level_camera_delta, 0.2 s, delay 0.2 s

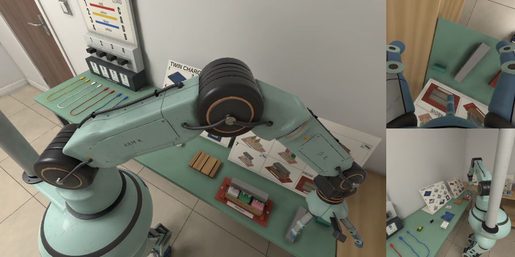R 407 614 168, 22 95 -21, -71 31 64, 142, tips 0 -94 140, 81 46 140, -82 47 140. Base. Camera 1537, 2 73 68, 100 -2 0

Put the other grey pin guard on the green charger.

R498514495500499500500t500500500i500500500m501500500 B500500500
